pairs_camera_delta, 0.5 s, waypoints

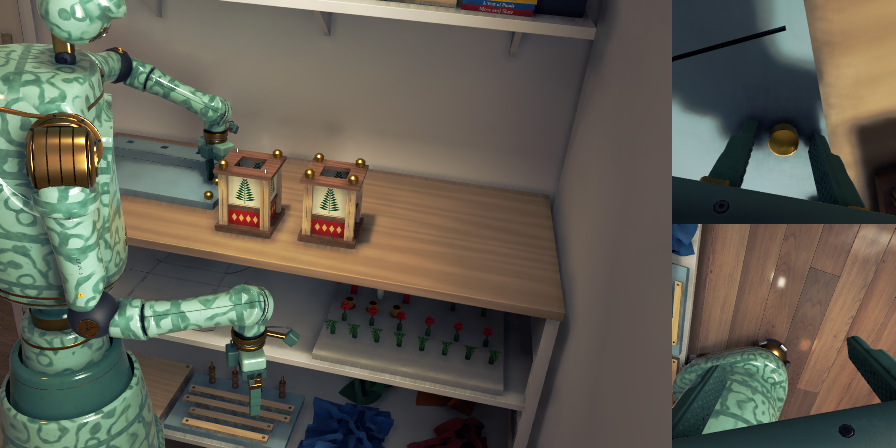R -179 340 1358, -6 88 47, 29 46 -84, 110. L -348 -131 1930, -6 88 47, 75 35 -56, 48. Base. Camera 1625, 6 -88 -47

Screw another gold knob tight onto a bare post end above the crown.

L: position x=+0 y=+0 z=+0 rotation rx=+0.1 ry=+0.0 rz=-0.1 grip=-8 | base forward=+0 left=+0 turn_left=+0.0
